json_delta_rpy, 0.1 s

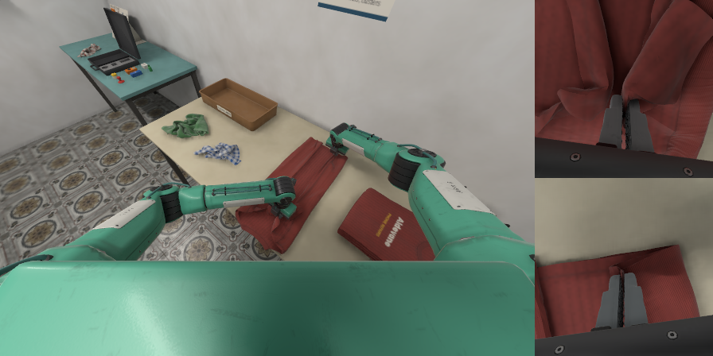R 805 -378 832, 29 -25 -93, -66 -75 0, 3. L 440 -54 838, 0 1 -100, -66 -75 -1, 5. Base. Head 0 55. Camera 129 -1 1560, 57 0 -82, 0 -100 0

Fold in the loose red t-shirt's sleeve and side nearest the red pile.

{"right": {"position": {"x": 0.5, "y": -0.1, "z": 0.1}, "grip": 0.37}, "left": {"position": {"x": 0.7, "y": 0.1, "z": -0.1}, "grip": 0.33}}
